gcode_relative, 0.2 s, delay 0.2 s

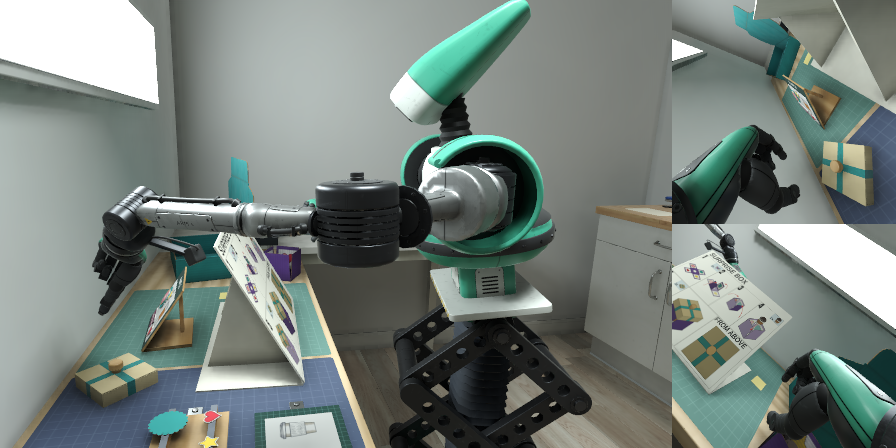R 408 -318 163, 43 26 -86, 73 47 51, 29, tips 15 16 124, 15 78 126, 6 43 74, -10 40 66, -21 39 60. L 665 252 168, 48 4 -87, -22 97 -7, 25, tips 15 -20 125, 15 -74 126, 6 -44 74, -10 -40 66, -21 -39 59. Base. Camera 239 940 454, 6 -98 -20, -100 -7 2

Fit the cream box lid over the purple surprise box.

T1 G91 G1 X0.0 Y0.0 Z0.0 A0.0 B0.0 C0.0 S29.8
T2 G91 G1 X0.8 Y-4.5 Z-34.7 A0.1 B0.6 C-0.4 S24.8
